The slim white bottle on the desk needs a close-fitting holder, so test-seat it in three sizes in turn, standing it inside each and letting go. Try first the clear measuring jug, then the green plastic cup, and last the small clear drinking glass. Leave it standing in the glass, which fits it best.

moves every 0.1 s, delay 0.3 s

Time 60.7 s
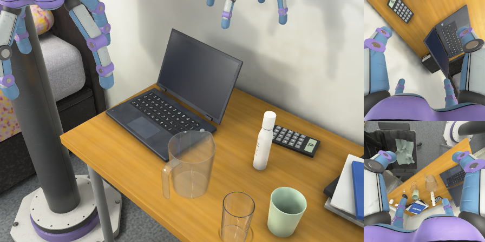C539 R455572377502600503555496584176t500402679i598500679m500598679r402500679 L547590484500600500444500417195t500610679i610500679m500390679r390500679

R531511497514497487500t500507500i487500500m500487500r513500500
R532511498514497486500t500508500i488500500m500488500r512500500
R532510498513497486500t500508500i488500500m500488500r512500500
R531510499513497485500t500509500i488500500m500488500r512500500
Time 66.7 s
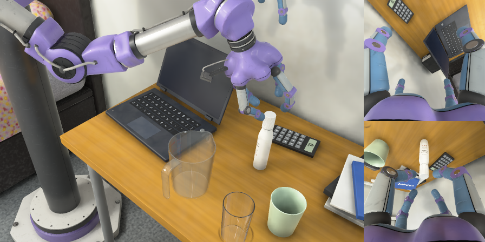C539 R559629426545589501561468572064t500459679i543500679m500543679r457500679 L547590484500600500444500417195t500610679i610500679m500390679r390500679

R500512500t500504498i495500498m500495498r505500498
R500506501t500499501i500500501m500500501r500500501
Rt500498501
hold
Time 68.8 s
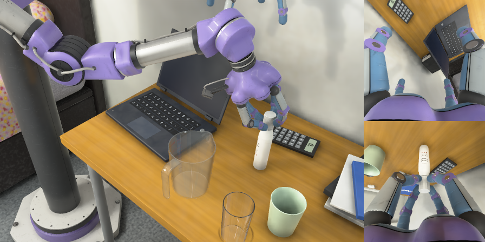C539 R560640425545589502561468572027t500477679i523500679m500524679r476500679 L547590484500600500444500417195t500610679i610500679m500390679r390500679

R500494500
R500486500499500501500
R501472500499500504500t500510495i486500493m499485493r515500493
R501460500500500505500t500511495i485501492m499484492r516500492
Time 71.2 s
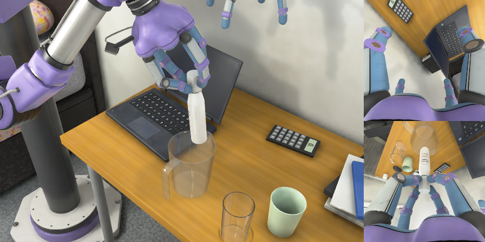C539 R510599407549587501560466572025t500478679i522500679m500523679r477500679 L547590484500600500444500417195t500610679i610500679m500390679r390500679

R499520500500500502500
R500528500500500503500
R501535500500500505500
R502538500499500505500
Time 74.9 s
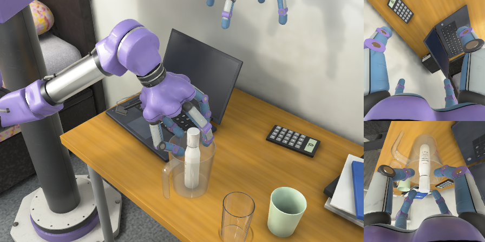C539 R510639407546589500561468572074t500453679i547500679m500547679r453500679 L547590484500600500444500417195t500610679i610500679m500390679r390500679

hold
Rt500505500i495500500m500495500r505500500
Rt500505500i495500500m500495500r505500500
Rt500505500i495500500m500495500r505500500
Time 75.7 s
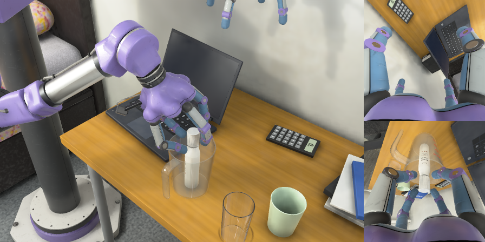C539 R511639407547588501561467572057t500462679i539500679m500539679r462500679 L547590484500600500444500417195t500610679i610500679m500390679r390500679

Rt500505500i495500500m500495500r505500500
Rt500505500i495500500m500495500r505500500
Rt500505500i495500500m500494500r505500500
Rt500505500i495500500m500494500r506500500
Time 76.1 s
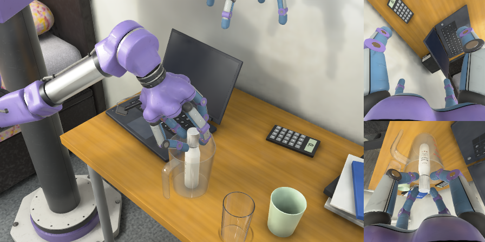C539 R511639407547588501561467572045t500468679i533500679m500533679r467500679 L547590484500600500444500417195t500610679i610500679m500390679r390500679

Rt500505500i495500500m500494500r506500500
Rt500505500i495500500m500494500r506500500
Rt500501500i494500500m500494500r506500500
Rt500501499i499500499m500497499r502500499
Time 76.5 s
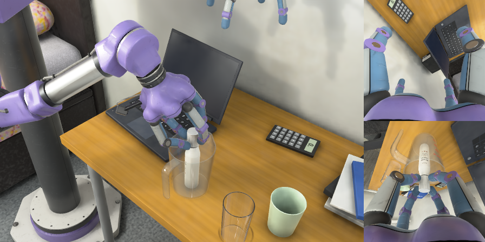C539 R511639407547588501561467572032t500475679i527500679m500526679r474500679 L547590484500600500444500417195t500610679i610500679m500390679r390500679

Rt500506497i492500496m500490495r509500495
Rt500512494i485500492m500484491r516500491
Rt500515492i480500489m500480488r520501488
Rt500514493r519500490
hold
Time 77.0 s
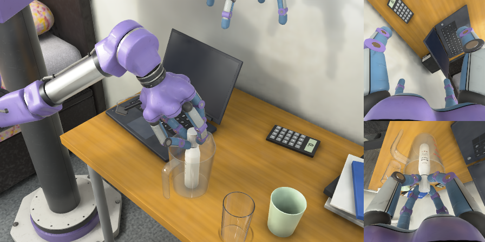C539 R511639407547588501561467572028t500476679i524500679m500524680r477500679 L547590484500600500444500417195t500610679i610500679m500390679r390500679

Rm499482490
hold
hold
R500494500
R500486500500500501500
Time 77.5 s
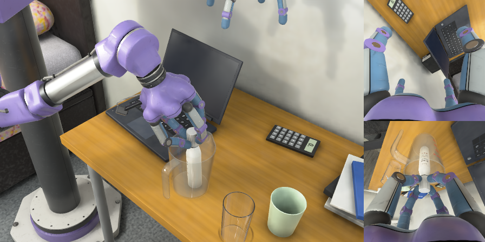C539 R511639407546589501561467572025t500477679i523500679m500522678r478499678 L547590484500600500444500417195t500610679i610500679m500390679r390500679

R500473500500500502500
R500462500500500503500
R500451500500500500500
R499446500500501496500
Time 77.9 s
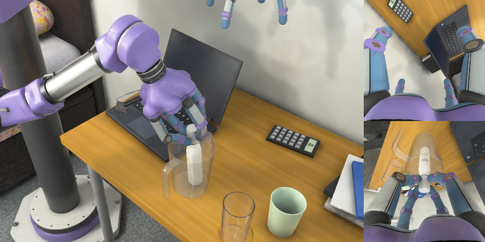C539 R511635407546589501561468572025t500477679i523500679m500522678r478499678 L547590484500600500444500417195t500610679i610500679m500390679r390500679

R499444500500502495500
R503445498500504496500
R517454490500505498500
R531466482500506500500
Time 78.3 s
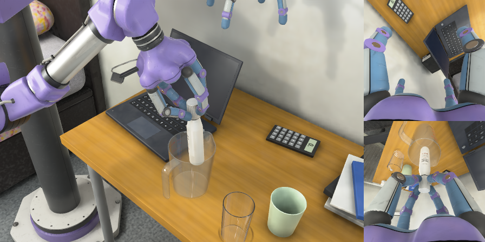C539 R510615407548588500561466572025t500477679i523500679m500522678r478499678 L547590484500600500444500417195t500610679i610500679m500390679r390500679

R542481476500508503500
R547492474500509504500
R549498472500509505500
R550499471500509505500
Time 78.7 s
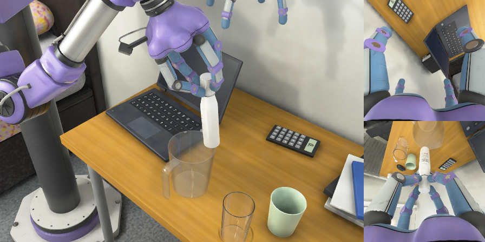C539 R519597401549587497566465566025t500477679i523500679m500522678r478499678 L547590484500600500444500417195t500610679i610500679m500390679r390500679

R550499472500509503500
R548500473499509501500
R544503473499508499500
R541507475499506498500t500514492i481499489m499483491r517500491
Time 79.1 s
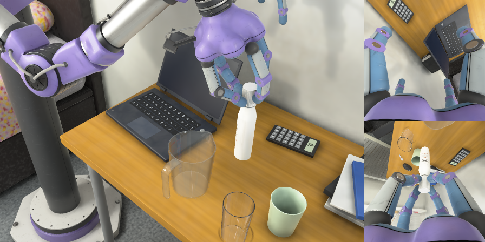C539 R540596389540591493577470557025t500477679i523500679m500522678r478499678 L547590484500600500444500417195t500610679i610500679m500390679r390500679

R535517479498505498500
R528528484498504498500
R518530489
R508523494
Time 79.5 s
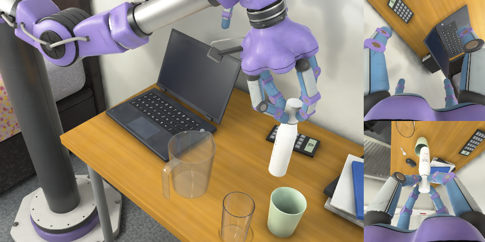C539 R559598379538592490582471549025t500477679i523500678m500522678r478499678 L547590484500600500444500417195t500610679i610500679m500390679r390500679

R502514498
R501507500499501499500
R501502500
hold
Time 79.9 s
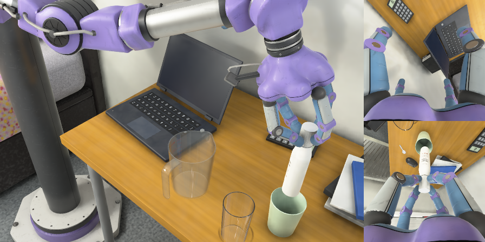C539 R565609375538592488583471547025t500477679i523500678m500522678r478499678 L547590484500600500444500417195t500610679i610500679m500390679r390500679

hold
R499503499
R499509499
R500520499
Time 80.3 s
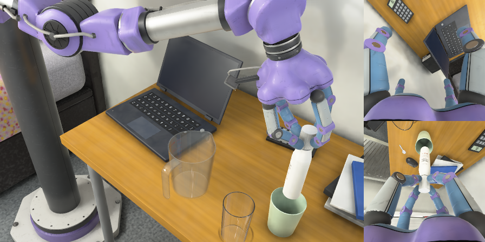C539 R565610375539591487584471546025t500477679i523500678m500522678r478499678 L547590484500600500444500417195t500610679i610500679m500390679r390500679

R500531500499500501500
R500540500
R500543500
R500539500
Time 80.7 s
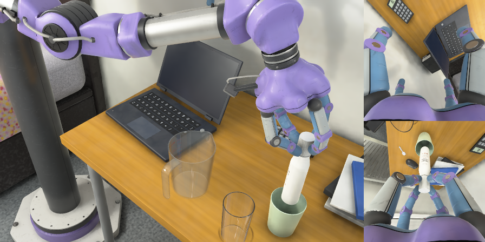C539 R565616374539591487584471546025t500477679i523500678m500522678r478499678 L547590484500600500444500417195t500610679i610500679m500390679r390500679

R500531500
R501520500
R500512500
R500506500
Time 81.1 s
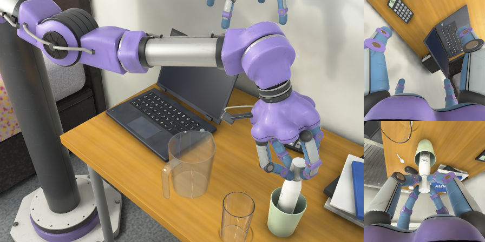C539 R565633374538592486584472547025t500477679i523500678m500522678r478499678 L547590484500600500444500417195t500610679i610500679m500390679r390500679

hold
Rt500515492i481498489m499484492
hold
Rt500514493i482498490r516500492
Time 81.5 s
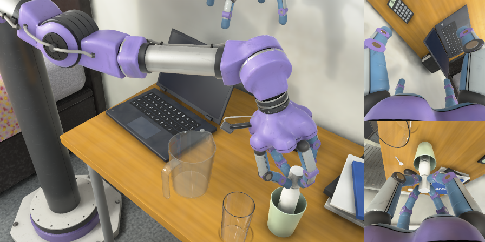C539 R565638374538591486584472547025t500477679i523500678m500522678r478499678 L547590484500600500444500417195t500610679i610500679m500390679r390500679

R500501500t500507497i491499496m499492497r508500497
Rt500499500i501500500m500501500r499500500
Rt500498500i502500500m500502500r498500500
Rt500496499i504500499m500504499r496500499
Rt500488500i512500500m500511500r488500500
R500500500t500477500i524500500m500523500r476500500
Rt500482500i519500500m500519500r480501500
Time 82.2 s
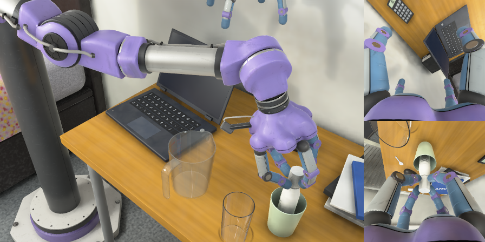C539 R565638374538591486584472547030t500475679i525500679m500525679r476499679 L547590484500600500444500417195t500610679i610500679m500390679r390500679

Rt500490500i511500500m500512500r488501500
hold
hold
hold
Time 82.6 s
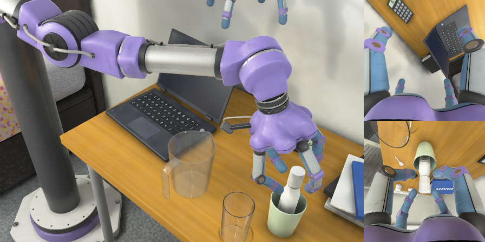C539 R565638374538591486584472547070t500454679i545500678m500544678r455500678 L547590484500600500444500417195t500610679i610500679m500390679r390500679

R500500500500500499500
R500500500500500497500
R499500500499500496500
R499499500499500496500
hold
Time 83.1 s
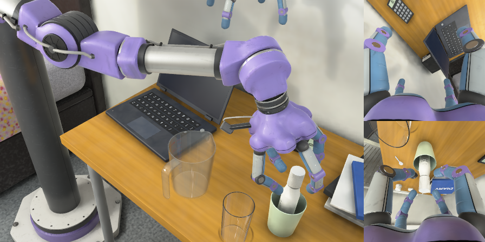C539 R565638374539591486584471547074t500453679i547500678m500546679r454500678 L547590484500600500444500417195t500610679i610500679m500390679r390500679

hold
hold
Rt500505500i496500500m500496500r504500500
hold
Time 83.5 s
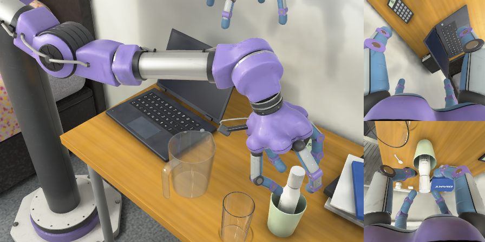C539 R565638374543589485582468547074t500453679i547500678m500546679r454500678 L547590484500600500444500417195t500610679i610500679m500390679r390500679

Rt500505500m500496500r504500500
Rt500505500i496500500m500496500r504500500
Rt500505500m500496500r504500500
Rt500505500i496500500m500496500r504500500
Rt500505500i496500500m500496500r504500500
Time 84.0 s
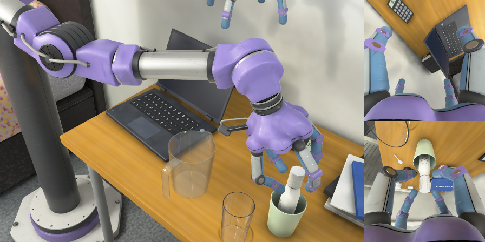C539 R565638374543589485582468547064t500459679i543500678m500542679r457500678 L547590484500600500444500417195t500610679i610500679m500390679r390500679

Rt500505500i496500500m500496500r504500500
Rt500505500i496500500m500496500r504500500
Rt500505500i496500500m500495500r504500500
Rt500505500i496500500m500495500r504500500
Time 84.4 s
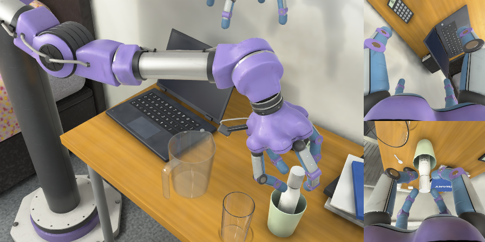C539 R565638374543589485582468547053t500465679i538500678m500538679r462500679 L547590484500600500444500417195t500610679i610500679m500390679r390500679

Rt500505500i496500500m500495500r504500500
Rt500505500i496500500m500495500r504500500
Rt500505500i496500500m500495500r504500500
Rt500505500i496500500m500495500r504500500
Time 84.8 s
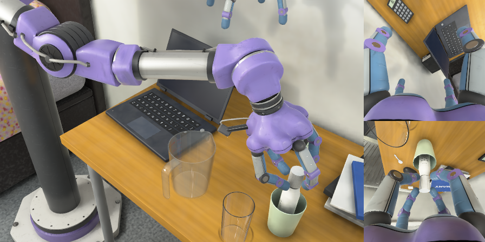C539 R565638374543589485582468547041t500472679i534500678m500532679r467500679 L547590484500600500444500417195t500610679i610500679m500390679r390500679

Rt500505500i496500500m500495500r505500500
Rt500501500i496500500m500498500r505500500
Ri496500500m500500499r505500500
Ri496500500m500500499r505500500
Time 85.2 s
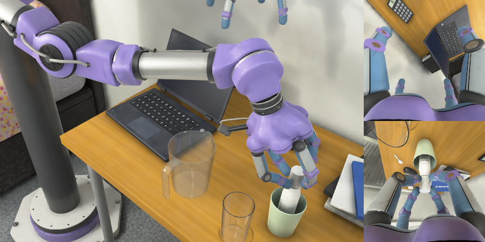C539 R565638374543589485582468547030t500477679i529500679m500527679r472500679 L547590484500600500444500417195t500610679i610500679m500390679r390500679

Ri496500500r505500500
Rt500502499i500501500r501500499
Rt500506497i493500497m500491497r508500496
Rt500511495i486500493m500484493r515500492
Rt500514493i481500490m500480490r520500489
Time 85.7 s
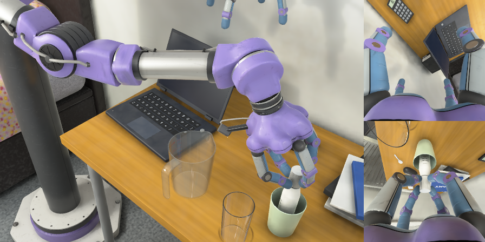C539 R565638374543589485582468547031t500477679i525500679m500528679r476500680 L547590484500600500444500417195t500610679i610500679m500390679r390500679

Rt500513493
Rt500508496i488500494m499487494r512500494
Rm499488494
hold
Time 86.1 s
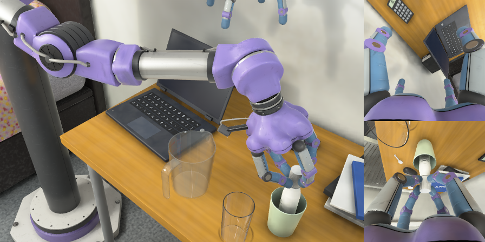C539 R565638374543589486582468547026t500480679i524500678m501525679r478500678 L547590484500600500444500417195t500610679i610500679m500390679r390500679

hold
R501494500500500501500
R501486500
R501473500501500503500t500509495i487500493m499487494r513501493
R500462500502500506500
R501450500t500511494i485500491m499485492r515501492
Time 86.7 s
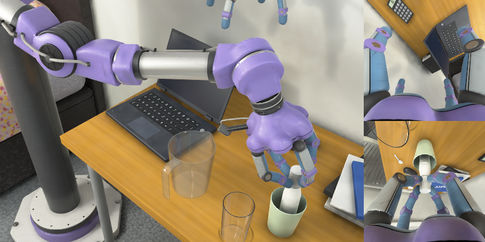C539 R565637374542589486583469547026t500479679i524500678m501525678r478500678 L547590484500600500444500417195t500610679i610500679m500390679r390500679

R498446500501500502500i483500490m498483491r517500491
R488448497t500512493i482500490
R476455494
R464471491
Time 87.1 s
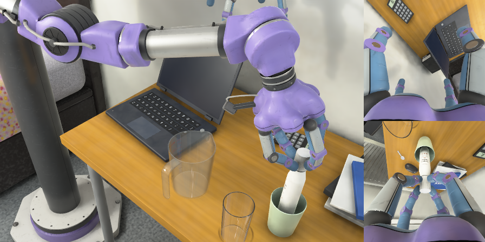C539 R565622374538592487584472546026t500479679i524500678m501525678r478500678 L547590485500600500444500417195t500610679i610500679m500390679r390500679

R457486489
R454497489
R454502489
R464506491
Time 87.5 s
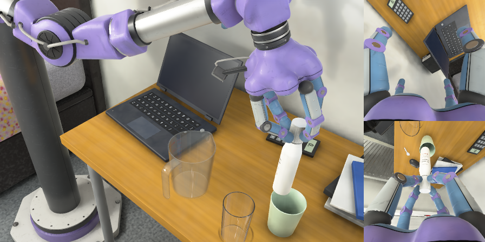C539 R556603372538592487584472546025t500480678i523500678m500525678r478500678 L547590484500600500444500417195t500610679i610500679m500390679r390500679

R478508494
R490507498
Rr518501491
hold
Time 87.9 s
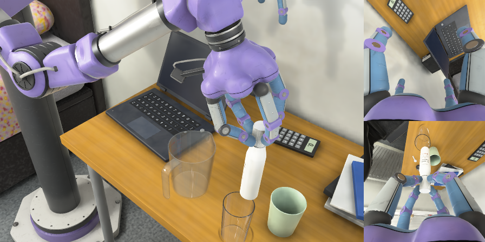C539 R538603368538591487584472546026t500479678i523500678m500525678r478500678 L547590484500600500444500417195t500610679i610500679m500390679r390500679

hold
R499505500
R499511500
R499521499
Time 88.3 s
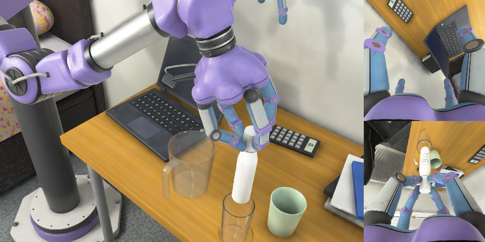C539 R536605367537592487584472546025t500480678i523500678m500525678r478500678 L547590484500600500444500417195t500610679i610500679m500390679r390500679

R499530499
R498537500
R499541500499500500500
R499541501
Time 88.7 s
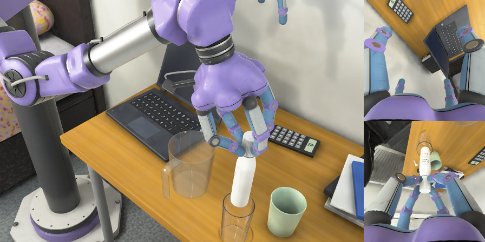C539 R536610367537592488584472546025t500480678i523500678m500525678r478500678 L547590484500600500444500417195t500610679i610500679m500390679r390500679

R499539501
R500530500
R500522500
R500514500
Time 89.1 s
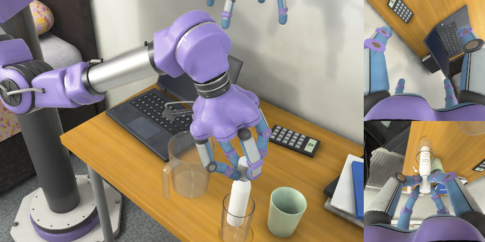C539 R535627367537592487584473546025t500480678i523500678m500525678r478500678 L547590484500600500444500417195t500610679i610500679m500390679r390500679

R499508500
R500503500t500512494i482499490m499484492r518502490
hold
hold
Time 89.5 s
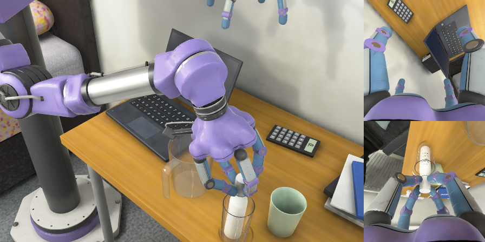C539 R535637367537592487584473546025t500480678i523500678m500525678r478500678 L547590484500600500444500417195t500610679i610500679m500390679r390500679

Rt500506497i491499495m499492496r509501495
Rt500500499i499500500m499500500r500499500
Rt500498500i502500500m500502500r498500500
Rt500496500i504500500m500504500r496500500
Rt500488500i511500500m500510500r489500500
Rt500475500i525500500m500523500r476500500
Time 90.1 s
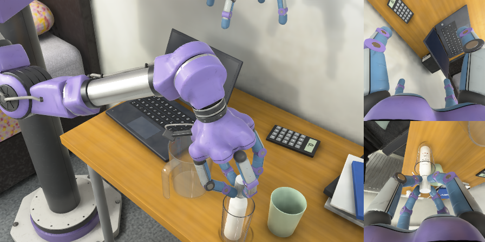C539 R535638367537592487584473546027t500479678i524500678m501526678r477500678 L547590484500600500444500417195t500610679i610500679m500390679r390500679

Rt500479500i519500500m500517500r480500500
Rt500488500i511500500m500510500
Ri503500501m500503501
hold
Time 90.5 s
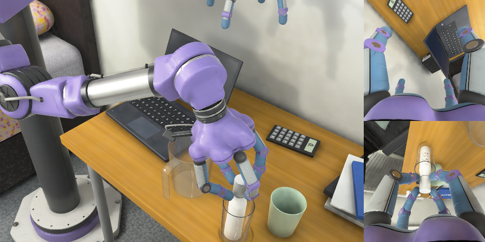C539 R535638367537592487584473546052t500465679i535500678m500536678r466500679 L547590484500600500444500417195t500610679i610500679m500390679r390500679

R500496500t500488500i513500500m500513500r487500500
R500490500i512500500
R499478500
R498465500t500497500r496500500
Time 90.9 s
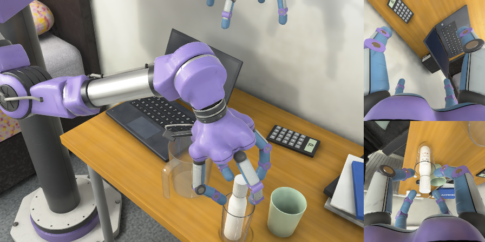C539 R535638367537592487584473546075t500453679i547500679m500548679r453500678 L547590484500600500444500417195t500610679i610500679m500390679r390500679

R491455502
R481453507
R473457510
R468463511
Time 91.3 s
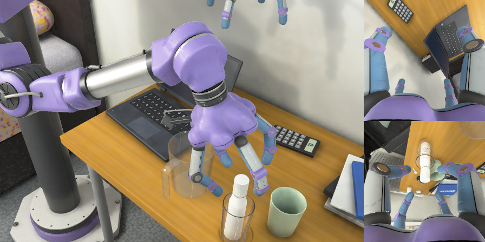C539 R534627367537592487584472546098t500441679i558500679m500559678r441500679 L547590484500600500444500417195t500610679i610500679m500390679r390500679

R471473510
R480483507
R490491504501499501500
R496497502
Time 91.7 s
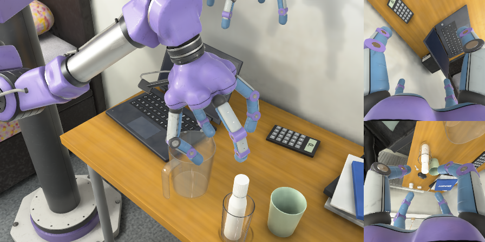C539 R523609371538591486584472546099t500441679i559500679m500559678r441500679 L547590484500600500444500417195t500610679i610500679m500390679r390500679

hold
hold
hold
hold
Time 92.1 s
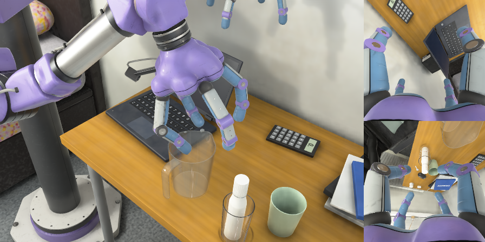C539 R518606373538592487584472547099t500441679i559500679m500559678r441500679 L547590484500600500444500417195t500610679i610500679m500390679r390500679

hold
hold
hold
hold
